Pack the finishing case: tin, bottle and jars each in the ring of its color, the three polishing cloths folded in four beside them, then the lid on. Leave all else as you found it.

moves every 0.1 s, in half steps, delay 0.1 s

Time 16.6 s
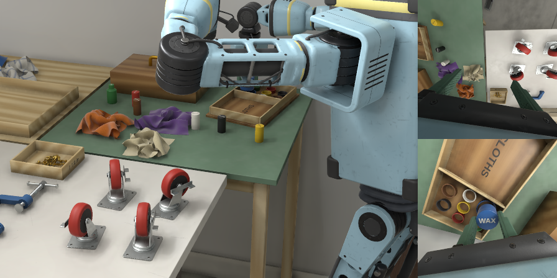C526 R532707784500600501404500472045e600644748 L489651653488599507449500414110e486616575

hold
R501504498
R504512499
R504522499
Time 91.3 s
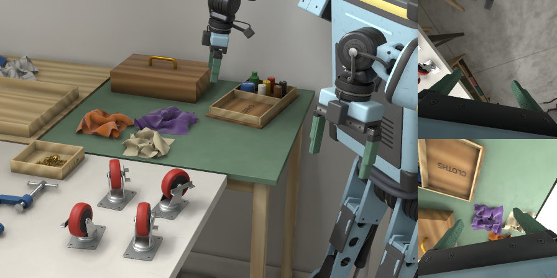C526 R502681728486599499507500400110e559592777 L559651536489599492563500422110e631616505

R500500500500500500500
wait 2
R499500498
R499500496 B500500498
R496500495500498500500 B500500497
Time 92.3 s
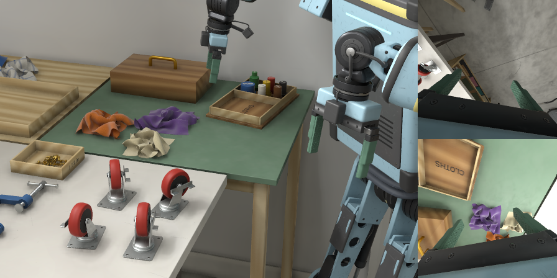C526 R501681727486599499507500400110e559595778 L558651536489599492562500421110e630616505

R490500486500496500500 B500500491
R489500484500496500500 B500499490
R489500482500496500500 B500499490
R487500483500496500500 B500500489
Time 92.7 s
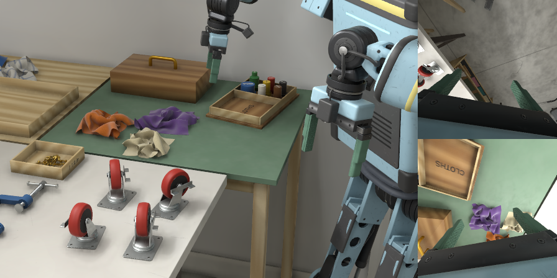C526 R501680727486599499508500400110e559599779 L555651538489599492560500420110e626616504

R486500479500496500500 B500500487
R485500477500494500500 B500500486
R484500478500494500500 B500500486
R481500476500494500500 B500499485
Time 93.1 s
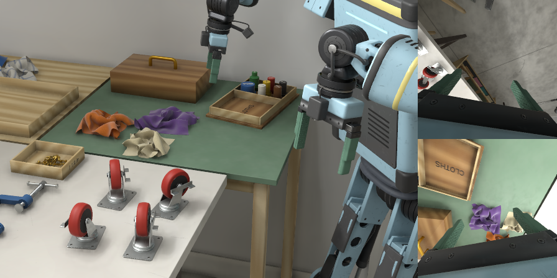C526 R501681727486599499508500400110e560606781 L551651540489599493557500418110e621616504

R481500474500492500500 B500499483
R481500474501492502500 B500500482
R481500470501494502500 B500500482
R479498468500492500500 B500499482
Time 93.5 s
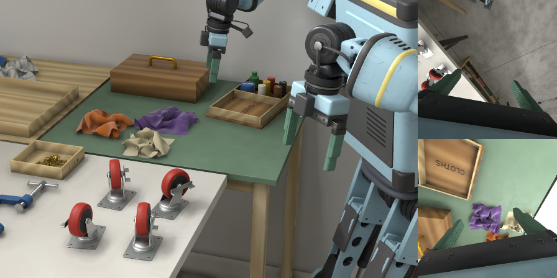C526 R501681727486599499508500400110e561617783 L545651544488599493552500415110e613616504

R477500469500492500500 B500499481
R477500469500492500500 B500500480
R478500466500492500500 B499500479
R478500465500492500500 B499499478
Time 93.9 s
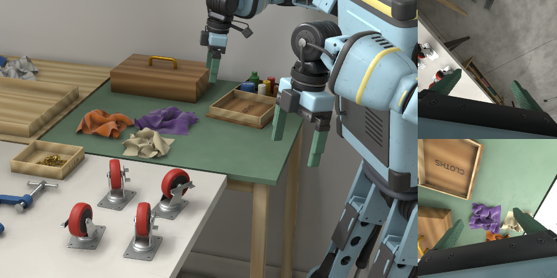C526 R501680727486599498508500400110e562633783 L539651548488599494547500412110e605616504

R476500465500492500500 B500499478
R474500466500490500500 B500499478
R473500462500490500500 B500499477
R475500461501490502500 B500500477
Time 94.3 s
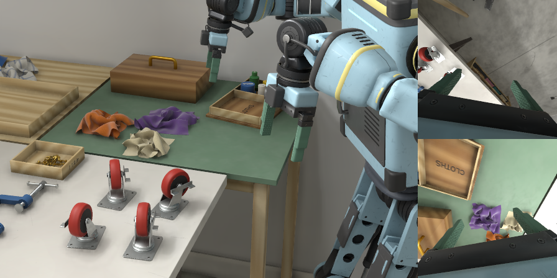C526 R501680727486599498508499400110e563644780 L533651553487599495541500409110e595616505

R475500461502490501500 B500500477
R475500461500492500500 B500499476
R473500462500490500500 B500499476
R473500462500490500500 B500500476
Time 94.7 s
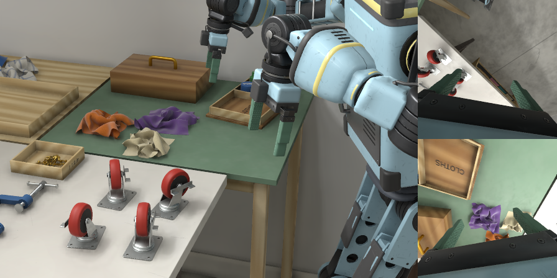C526 R501680727486599499508500400110e563650776 L527651559487599496534500406110e585616507

R472500460500490500500 B500500475
R474498459500490500500 B500499475
R474498459500490500500 B500499476
R473500462500490500500 B500499476
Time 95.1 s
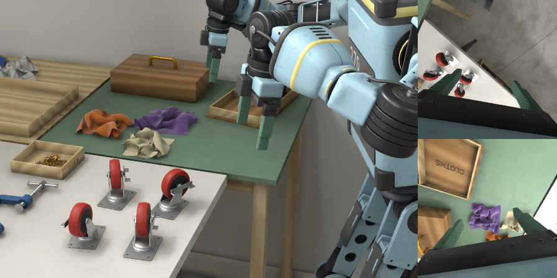C526 R501680727486599499508500400110e564653773 L520651566487599497527500404110e574616510

R473500462501490502500 B500499475
R472500460501490502500 B500499475
R474500459500490500500 B500500476
R475500461500492500500 B499500477
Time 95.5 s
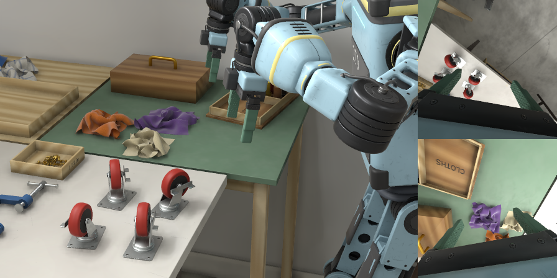C526 R501680727486599499508500400110e566655770 L514651574487599498520500402110e564616513

R474500464500492500500 B499499477
R475498463500490500500 B500499476
R475500463500490500500 B500500477
R474500464501492502500 B500500478
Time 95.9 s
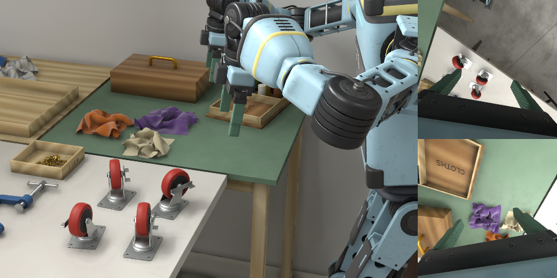C526 R501680727486599499508500400110e568655767 L509651581486599499512500401110e555616517

R475500463501492502500 B500499478
R478498466500492500500 B500499479
R479500468500492500500 B500499479
R477500469500492500500 B500500480
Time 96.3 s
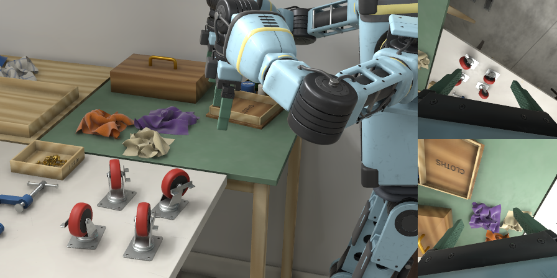C526 R501680727486599499507500400110e569655764 L505651589486599500506500400110e546616522

R477500469498492501500 B500500481
R479500468500492500500 B500500482
R481500470500492500500 B500499482
R482498474500494500500 B500499483
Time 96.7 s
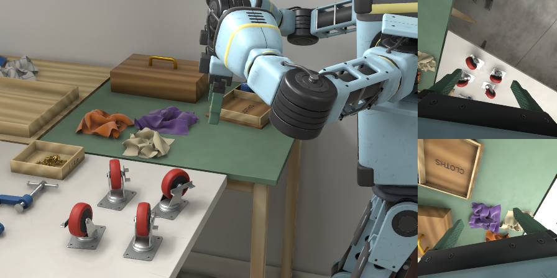C526 R501680727486599499508500400110e571655761 L502651595486599500500500400110e539616526

R483500476500494500500 B500499484
R483500476500494500500 B500500485
R485500477501494502500 B500500485
R485500477501494502500 B500500486
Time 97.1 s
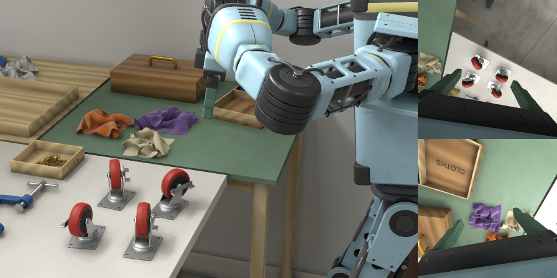C526 R501680727486599499508500400110e572654759 L499651601486599501495500400110e533616530

R487500481500494500500 B500500488
R487498483 B500500489
R489500484500496500500 B500499490
R489500484500496500500 B500499491
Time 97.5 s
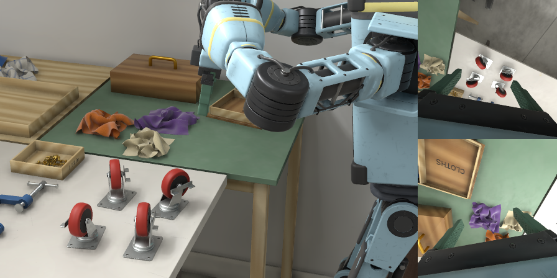C526 R501680727486599499508500400110e573653758 L498651606486599502491500400110e528616533

R491500488 B500500492
R493500489500498500500 B500500493
R493500489 B500500494
R494500491500498500500 B500500495
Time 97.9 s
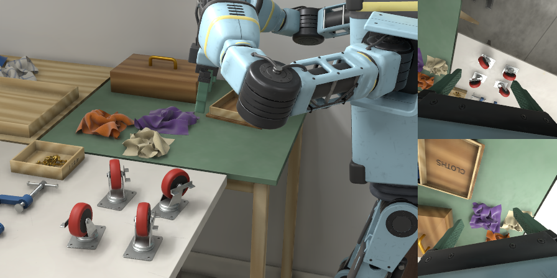C526 R501680727486599499507500400110e574653757 L497651609486599502488500401110e525616536

R496500495 B500500496
R497500497500498500500 B500500497
hold
hold
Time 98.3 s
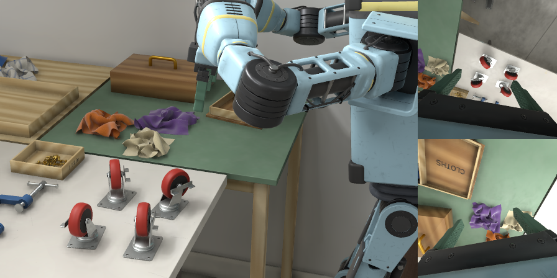C526 R501680727486599499507500400110e575652756 L496651610487599502487500401110e524616537

hold
R500506500 L500506500
R500528500499500496500e494532500 L498522501499500496500e487534506
R502548499e486564502 L496542501e474566509
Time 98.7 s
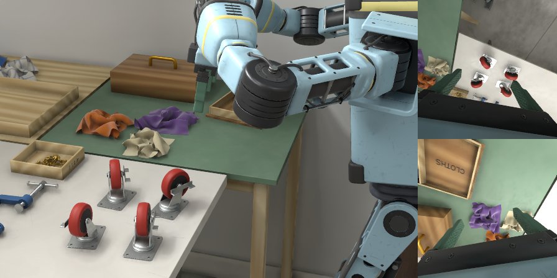C526 R501681727486599499508500400110e575653756 L496652610487599502487500401110e524616537

R502562499499500496500e485584506 L496558501497500497500e471584508
R498550501e487576506 L500550500e478578504
R500540500e487564506 L502542499e484566502
R502536499e487560506 L502538499e484560502
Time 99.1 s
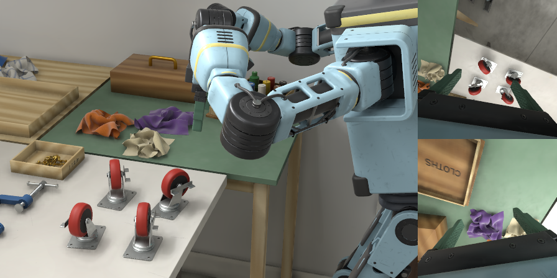C526 R501695727489599498508499400110e572668757 L496665611489599501487499401110e518632538

R500530500e485556506 L502534499e485558504
R498532501501500502500e486552508 L500534500501500502500e485558504
R498530501e488542516 L500534500e487560506
R500528500501500502500e488536518 L502530499501500502500e487558506
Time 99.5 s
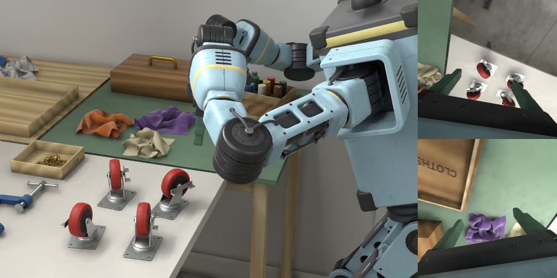C526 R501702727488599499508500400110e569681758 L496672610488599501487500401110e515646539

R498520501e486532516 L502524499501500502500e484554511
R498506501501500502500e486522510 Le486542510
Re493506504 L500500500501500502500
R500496500
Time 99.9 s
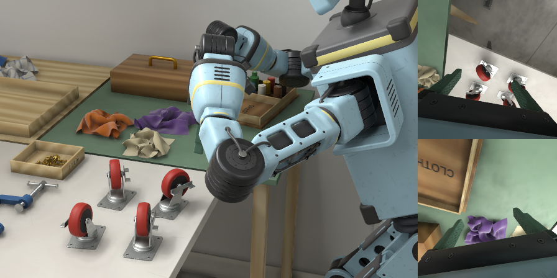C526 R501705727486599499508500400110e566688761 L496676610487599502487500401110e512657541

hold
L500504500
hold
Re502490508
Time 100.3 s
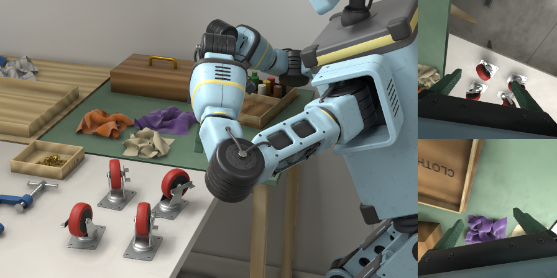C526 R501705727486599499508500400110e566688762 L496676610486599502487500401110e512657541

Re502472524
Re503456534
Re503452534
Re505448532
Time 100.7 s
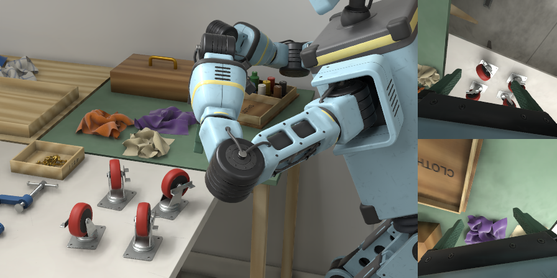C526 R501705727486599499508500400110e567682766 L496676610486599502487500401110e512657541

R500502500500500500500e503448528
R500500500e503446526
Re502448522
Re501446518
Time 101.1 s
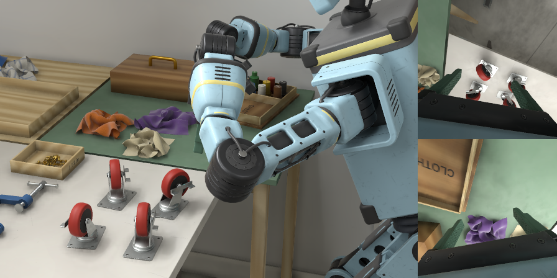C526 R501705727486599500508501400110e567671772 L496676610486599502487500401110e512657541

Re502452514
hold
hold
hold
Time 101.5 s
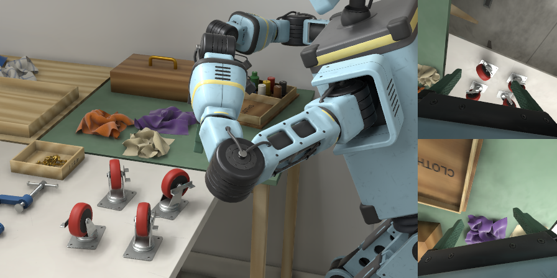C526 R501705727486599499508500400110e568661775 L496676610486599502487500401110e512657541

hold
R499500502499494498496 L498502517499508498496
R497500505501486498489 L495506535499518498488e478498527
R494500510501480498500 L489510553497526497500e470486535
R493500512501476498492 L489512565497530497492e464482549
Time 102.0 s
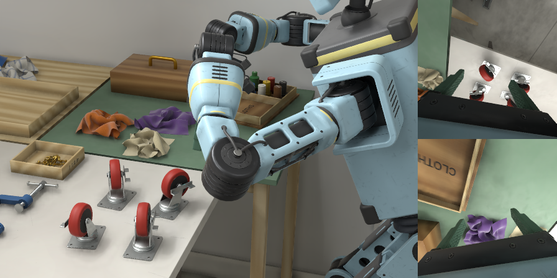C526 R501705727487599499513501401099e567661775 L496677614487599503480500402098e509657544

R491500513503474497500 L490512571497534497500e464478551
R493500512503474497493 L490512569497534497492e467474555
R493498512501474498500 L488512570497534497500e470476550
R493500512501474498493 L488512570499534496492e473470555
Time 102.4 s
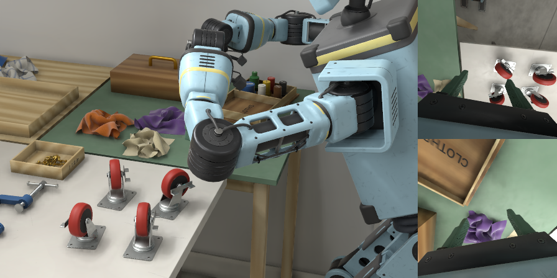C526 R499705730490599498532502405084e567660775 L493679629491600502457498410082e501652555

R491500511503474497500 L488510570499534496500e477468552
R492500510503474495492 L490512569497534497492e477478560
R493498512501474496500 L490512569497534497500e478496564
R492498515501474498493 L490512569499534496493e481502567
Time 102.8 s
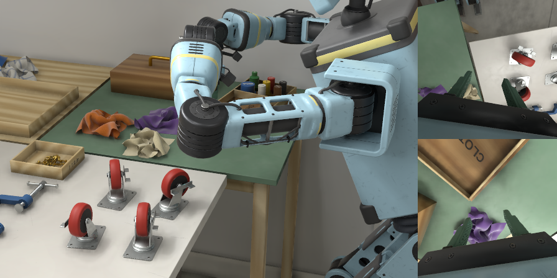C526 R497705733493600498550502414069e566659774 L490682644495600502435498424066e496646568

R491500513503474497500 L488512570499534496500
R493500512503474497493 L487512568497534497492
R492500510501474498500 L488514570497534497500
R493502512501474498493 L489518575497532497493
